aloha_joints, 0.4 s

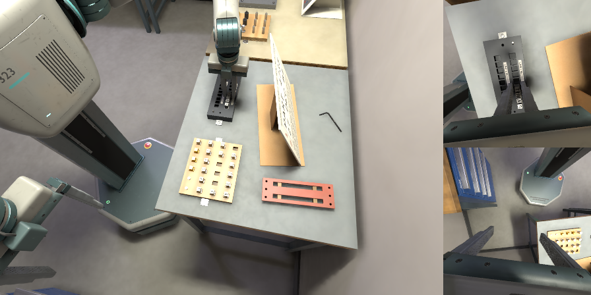R joints 102 58 -77 138 -69 100 -97, 393 -261 1074, 0 0 -100, 0 100 0, 128. L joints 84 70 -101 130 78 -78 -14, 435 357 845, 0 0 -100, 97 26 0, 22. Torso joints 688. Base. Camera 701 -162 1540, -24 38 -89, 89 44 -5
[1.471, 1.219, -1.767, 2.265, 1.356, -1.369, -0.238, 0.17, 1.774, 1.004, -1.343, 2.408, -1.197, 1.751, -1.691, 1.00, 0.688, 0.000, 0.000, 0.000]

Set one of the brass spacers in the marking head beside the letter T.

[1.505, 1.221, -1.743, 2.284, 1.400, -1.407, -0.229, 0.17, 1.774, 1.004, -1.343, 2.408, -1.197, 1.751, -1.691, 1.00, 0.688, 0.000, 0.000, 0.000]
